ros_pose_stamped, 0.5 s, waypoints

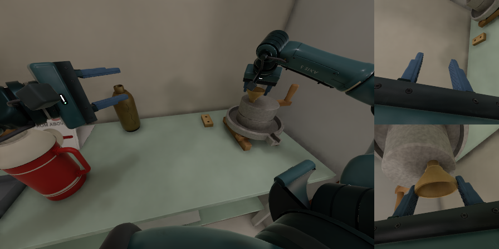R 456 -517 1044, 34 -45 -82, 80 60 0, 70. L 440 -5 1152, 48 -87 -8, -17 0 -99, 50. Base. Head -24 38. Camera 108 -36 1259, 72 -32 -62, -41 -91 0
right_pose: {position: {x: 0.4556, y: -0.5170, z: 1.0439}, orientation: {x: 0.427, y: 0.854, z: -0.133, w: 0.265}}
right_gripper: {position: 0.0704}
left_pose: {position: {x: 0.4402, y: -0.0054, z: 1.1519}, orientation: {x: -0.236, y: 0.696, z: -0.667, w: 0.122}}
left_gripper: {position: 0.0500}
base: {forward: 0.0000, left: 0.0000, turn_left: 0.000}
head: {pan: -0.424, tilt: 0.663}

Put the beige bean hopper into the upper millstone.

right_pose: {position: {x: 0.4548, y: -0.5166, z: 1.0351}, orientation: {x: 0.427, y: 0.854, z: -0.134, w: 0.265}}
right_gripper: {position: 0.0604}
left_pose: {position: {x: 0.4403, y: -0.0054, z: 1.1519}, orientation: {x: -0.237, y: 0.696, z: -0.667, w: 0.122}}
